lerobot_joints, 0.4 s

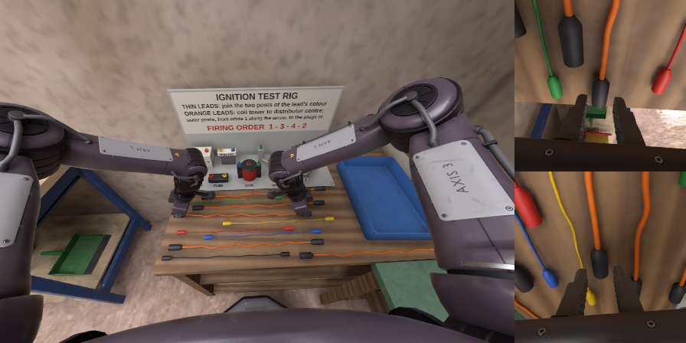R joints 105 12 -139 95 -69 7 -101, 459 -212 43, -2 -42 -91, 100 -4 0, 28. L joints 103 24 -137 94 -71 -1 -116, 481 276 43, 2 42 -91, -100 5 0, 28. Torso joints 736. Base. Head -3 48. Camera 135 -4 645, 66 -4 -75, -6 -100 0
{"right_j1.pos": 105.1, "right_j2.pos": 12.3, "right_j3.pos": -138.8, "right_j4.pos": 94.8, "right_j5.pos": -68.6, "right_j6.pos": 7.2, "right_j7.pos": -101.1, "right_grip.pos": 26, "left_j1.pos": 103.5, "left_j2.pos": 23.9, "left_j3.pos": -137.1, "left_j4.pos": 93.6, "left_j5.pos": -70.5, "left_j6.pos": -1.0, "left_j7.pos": -116.1, "left_grip.pos": 26, "t1.pos": 736.2, "forward.pos": 0.0, "left.pos": 0.0, "turn_left.pos": 0.0, "pan.pos": -3.3, "tilt.pos": 48.1}

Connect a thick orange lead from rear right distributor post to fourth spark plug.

{"right_j1.pos": 99.8, "right_j2.pos": 12.4, "right_j3.pos": -137.5, "right_j4.pos": 90.9, "right_j5.pos": -69.0, "right_j6.pos": 3.9, "right_j7.pos": -102.3, "right_grip.pos": 26, "left_j1.pos": 98.0, "left_j2.pos": 24.5, "left_j3.pos": -134.8, "left_j4.pos": 90.1, "left_j5.pos": -70.5, "left_j6.pos": -4.6, "left_j7.pos": -117.7, "left_grip.pos": 26, "t1.pos": 736.6, "forward.pos": 0.1, "left.pos": 0.0, "turn_left.pos": 0.0, "pan.pos": -3.4, "tilt.pos": 48.1}
